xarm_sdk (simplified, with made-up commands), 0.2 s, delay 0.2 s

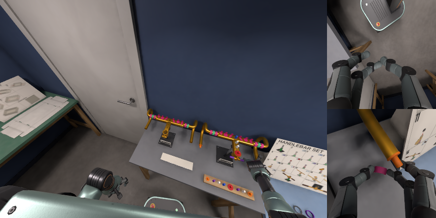R 445 -606 835, 36 -50 -79, -66 -73 17, 38, tips 0 -25 147, 12 43 147, -12 19 147. L 193 268 943, -2 -2 -100, -81 58 0, 8, tips 0 6 144, 12 -33 146, -12 -5 145. Base. Head 6 47. Camera 131 7 1693, 68 7 -73, 11 -99 0
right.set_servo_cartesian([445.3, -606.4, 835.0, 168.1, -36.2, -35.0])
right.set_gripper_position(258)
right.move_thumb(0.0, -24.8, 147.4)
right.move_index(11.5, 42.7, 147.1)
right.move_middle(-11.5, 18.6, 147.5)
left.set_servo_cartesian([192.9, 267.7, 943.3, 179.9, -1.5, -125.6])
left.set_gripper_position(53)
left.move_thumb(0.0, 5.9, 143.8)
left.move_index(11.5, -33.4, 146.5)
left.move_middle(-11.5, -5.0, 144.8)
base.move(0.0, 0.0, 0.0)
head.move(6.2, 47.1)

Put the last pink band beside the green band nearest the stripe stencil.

right.set_servo_cartesian([432.4, -578.0, 845.1, 173.2, -38.7, -34.0])
right.set_gripper_position(159)
right.move_thumb(0.0, -21.8, 146.9)
right.move_index(11.5, 42.0, 147.0)
right.move_middle(-11.5, 13.1, 145.8)
left.set_servo_cartesian([193.1, 267.8, 943.2, 179.9, -1.5, -125.6])
left.set_gripper_position(47)
left.move_thumb(0.0, 5.3, 143.6)
left.move_index(11.5, -33.0, 146.4)
left.move_middle(-11.5, -4.5, 144.6)
base.move(-0.2, 0.0, 0.0)
